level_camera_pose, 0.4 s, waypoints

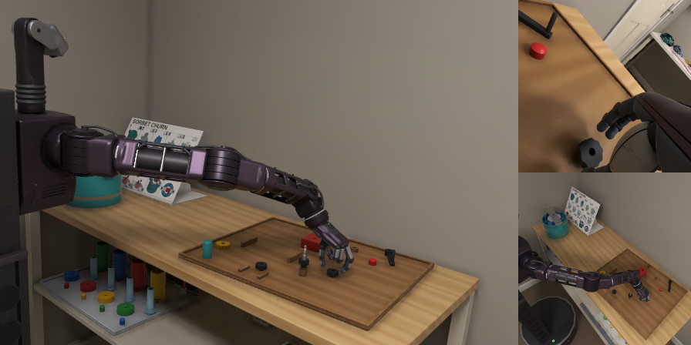R 227 507 1197, 0 100 0, 90 0 -43, 41, tips 13 12 105, 20 66 105, 5 67 105, -8 34 56, -18 32 50. Base. Camera 547, 2 22 97, 100 -7 0
R557627549500600500590500457041t500500500i500500500m500500500r500500500l500500500 B500500500

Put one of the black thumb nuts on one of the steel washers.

R557631550500600500591500458041i500499500m500501500r500499499
